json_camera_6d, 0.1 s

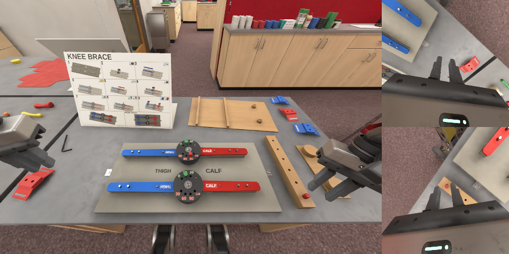R 322 156 313, -18 81 56, -77 -47 44, 26. L -350 87 297, 0 68 73, -92 29 -26, 18. Base. Head 0 47. Camera 427, 0 -68 -73
{"right": {"position": [0.322, 0.156, 0.313], "rotation": [-0.615, 0.350, -0.706, -0.768, -0.468, 0.437], "gripper": 0.026}, "left": {"position": [-0.350, 0.087, 0.297], "rotation": [0.391, 0.674, -0.627, -0.920, 0.288, -0.264], "gripper": 0.018}, "base": [0.000, 0.000, 0.000], "head": [0.000, 0.820]}

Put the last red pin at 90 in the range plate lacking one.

{"right": {"position": [0.322, 0.170, 0.329], "rotation": [-0.628, 0.342, -0.699, -0.757, -0.478, 0.446], "gripper": 0.026}, "left": {"position": [-0.350, 0.087, 0.297], "rotation": [0.391, 0.674, -0.627, -0.920, 0.289, -0.264], "gripper": 0.018}, "base": [0.000, 0.000, 0.000], "head": [0.000, 0.819]}
